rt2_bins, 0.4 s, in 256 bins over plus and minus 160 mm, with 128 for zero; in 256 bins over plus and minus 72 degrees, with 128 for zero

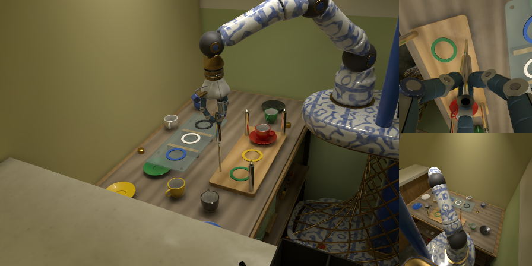R 427 420 253, -2 -1 -100, 71 -70 0, 11, tips 0 -13 145, 11 6 145, -13 7 145. Base. Camera -20 1330 839, 42 -74 -53, -89 -45 -7

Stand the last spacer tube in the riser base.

0 128 129 116 128 128 128 255 128 128 128 128 128 128 128 128 128 128 128 128
